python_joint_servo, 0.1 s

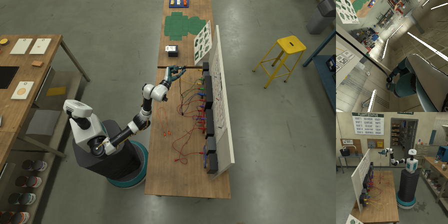R joints 93 -9 74 25 -71 -102, 701 -75 722, 99 -7 12, 8 100 -3, 2, tips 13 35 124, 16 60 126, 6 45 62, -10 43 56, -22 42 51. Torso joints 324. Base. Camera 326 -703 1562, 17 44 -88, 89 -45 -5
arm.servo_j([1.620, -0.160, 1.294, 0.437, -1.238, -1.782])
arm.gripper.move(0.002)
arm.move_thumb(0.013, 0.035, 0.124)
arm.move_index(0.016, 0.060, 0.126)
arm.move_middle(0.006, 0.045, 0.062)
arm.move_ring(-0.010, 0.043, 0.056)
arm.move_little(-0.022, 0.042, 0.051)
torso.move(0.324)
base.move(0.000, 0.000, 0.000)

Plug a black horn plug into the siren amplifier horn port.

arm.servo_j([1.556, -0.162, 1.296, 0.514, -1.205, -1.806])
arm.gripper.move(0.000)
arm.move_thumb(0.020, 0.071, 0.106)
arm.move_index(0.023, 0.023, 0.105)
arm.move_little(-0.021, 0.041, 0.052)
